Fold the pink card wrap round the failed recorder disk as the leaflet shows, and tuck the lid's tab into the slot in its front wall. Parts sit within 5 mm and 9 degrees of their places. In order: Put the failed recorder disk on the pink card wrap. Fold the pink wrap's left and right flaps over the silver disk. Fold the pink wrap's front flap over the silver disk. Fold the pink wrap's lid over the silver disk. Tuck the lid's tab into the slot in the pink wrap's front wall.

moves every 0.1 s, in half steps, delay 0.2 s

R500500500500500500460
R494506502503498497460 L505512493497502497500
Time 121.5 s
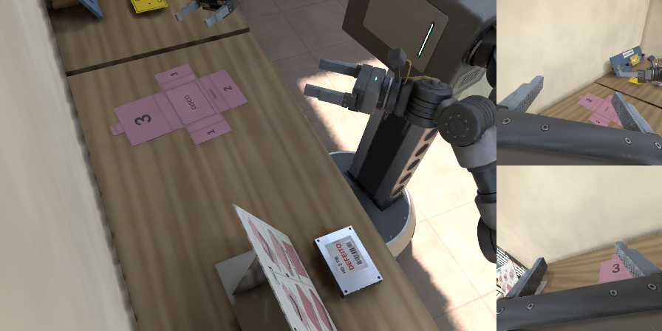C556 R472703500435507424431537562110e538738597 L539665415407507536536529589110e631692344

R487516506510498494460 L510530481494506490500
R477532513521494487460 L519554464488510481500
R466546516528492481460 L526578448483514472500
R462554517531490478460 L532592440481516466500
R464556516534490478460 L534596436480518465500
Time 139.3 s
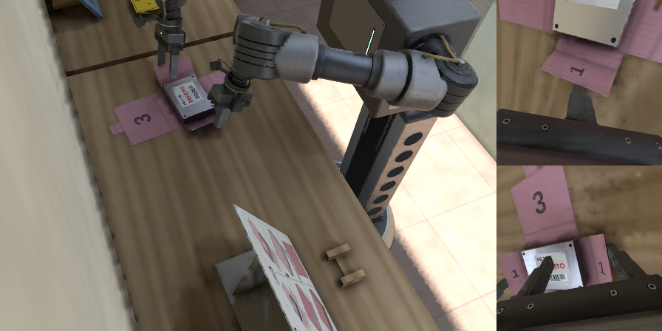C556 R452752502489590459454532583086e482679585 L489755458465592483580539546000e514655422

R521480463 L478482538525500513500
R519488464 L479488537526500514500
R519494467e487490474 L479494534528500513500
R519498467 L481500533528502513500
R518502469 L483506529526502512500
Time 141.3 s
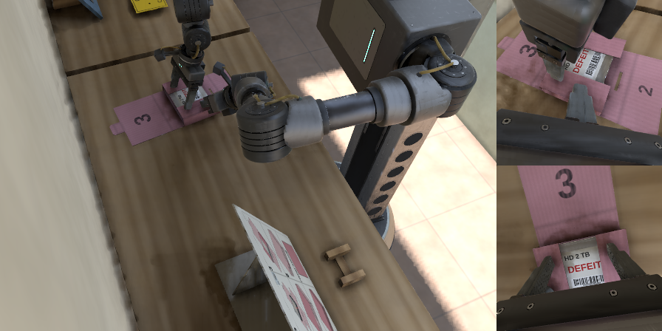C556 R462758483474596486452500587085e471673549 L479757476438567541570524567000e517679389

L498500501
hold
hold
hold
hold
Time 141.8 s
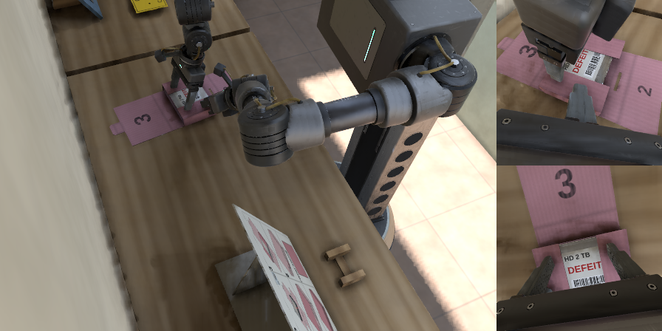C556 R462758483474596486452500587086e471672549 L479756476438566541570524567000e517679389

hold
L497500500
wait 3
L510488502
L523476511500502497500
L545478533498506489500
L560494553497512481500
L569504570496514477500
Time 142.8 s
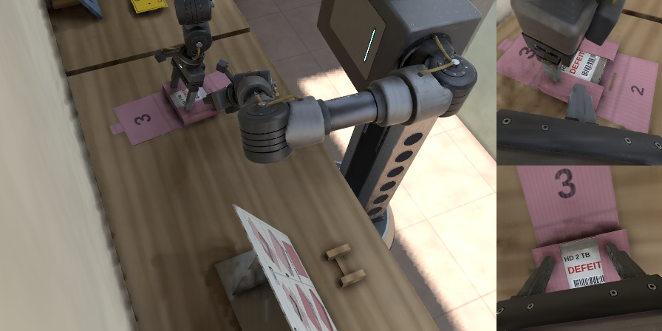C556 R462758483474596486452500587086e471672549 L484753478440568542572522566000e516676391

L569512572494516476500e481478578
L570512574495516473500
L566514569495516473500
L557522562494514476500
L544532550496512480500
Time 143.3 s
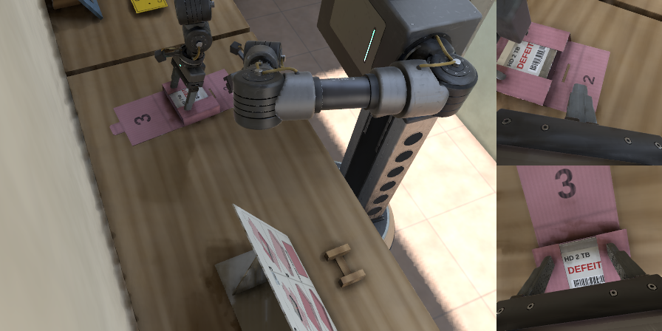C556 R462758483474596486452500587086e471672548 L501755496461580546583509555000e512672408

L526536533498510486500
L513530518499506490500
L504518507500504494500
hold
hold
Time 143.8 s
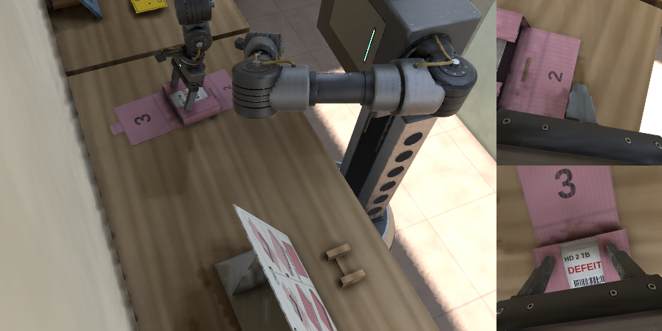C556 R462758483474596486452500587086e471672548 L508762503474585546587500549000e512677416

hold
L496510498
L495518497
L496520495
L497512497
L496508498
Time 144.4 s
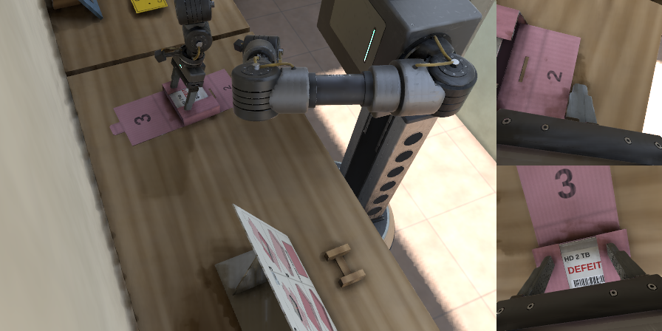C556 R462758483474596486452500587086e471672548 L507764503474585547587500548000e512679415

L493506498
L492504497
L490502495
L490500495
L492496497
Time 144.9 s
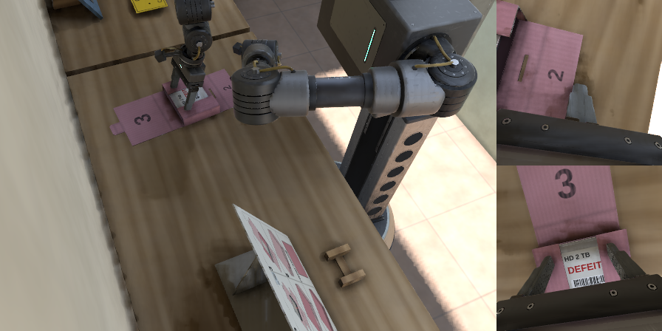C556 R462758483474596486452500587086e471672549 L506765503475585547588500548000e512680414

L492490497
L492484497
L490474495
L488466492
L484456490
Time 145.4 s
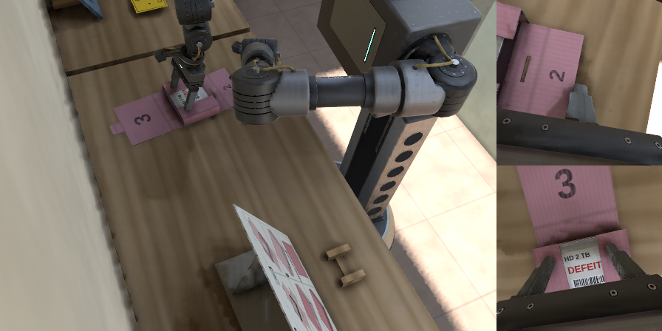C556 R462758483474596486452500587086e471672548 L506763502475585547588499548000e512677413

L478452487
L470450484
L470456484
L484470490
L506490500503500503500e500490500
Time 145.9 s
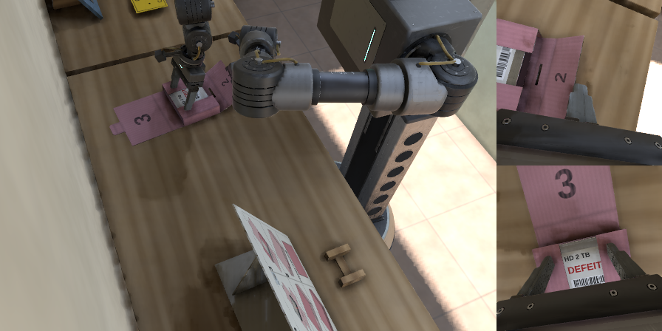C556 R462758483474595486452500588086e471672548 L502752500475585547588499548000e512668410

L530514503508500506500e501520492
L541534498515500508500e502552472
L542546487519500510500
L534550481519500510500
L523546477516500510500
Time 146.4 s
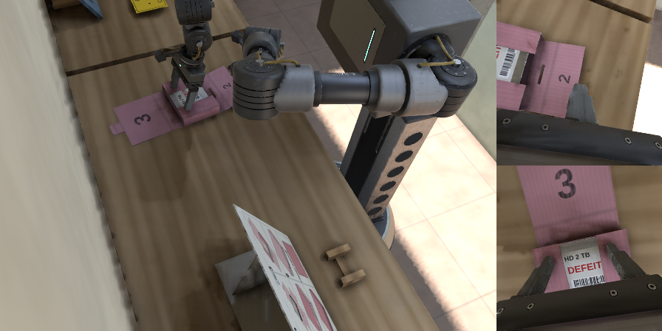C556 R462758483474596486452500588086e471672548 L507754500472580552588500548000e513675405

L516538478515500508500
L510528481511500506500
L505522485
L498514489503500503500
L493504492
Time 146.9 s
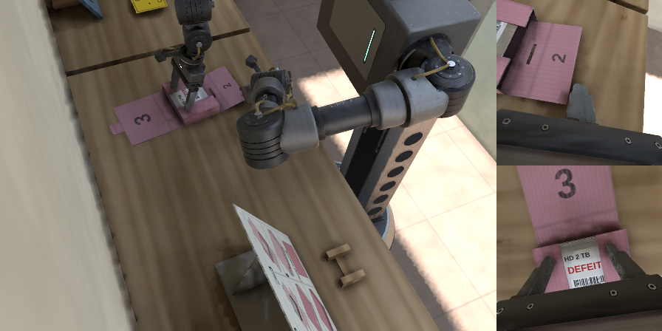C556 R462758483474596486452500588086e471672549 L512763494466572561588500548000e518692392

L489482494500500503500
L485460492497500505500
L478448490495500510500
L471446485492500512500
L462448481492500515500e491432502
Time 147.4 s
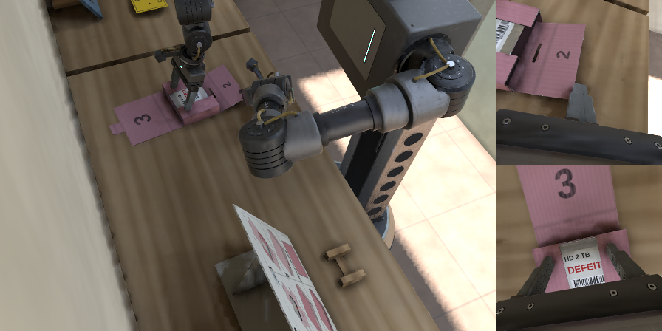C556 R462758483474596486452500588086e471672548 L510759492464571561588503548000e517687391

L456454477492500515500
L449462473493500514500
L445470471492500512500
L444478470491498514500
L445486471492498515500
